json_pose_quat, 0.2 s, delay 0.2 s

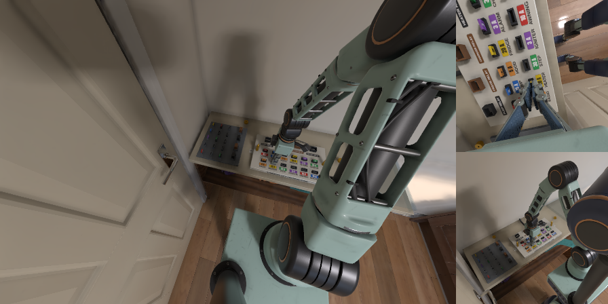R 403 40 55, 1 0 -100, -100 -2 -1, 3. Base. Camera -16 155 702, 52 15 -84, 28 -96 0
{"arm": {"position": [0.403, 0.040, 0.055], "rotation": [0.002, -0.715, 0.700, -0.002], "gripper": 0.003}, "base": [0.000, 0.000, 0.000]}

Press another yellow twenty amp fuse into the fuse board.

{"arm": {"position": [0.402, 0.040, 0.052], "rotation": [0.001, -0.715, 0.700, 0.001], "gripper": 0.000}}
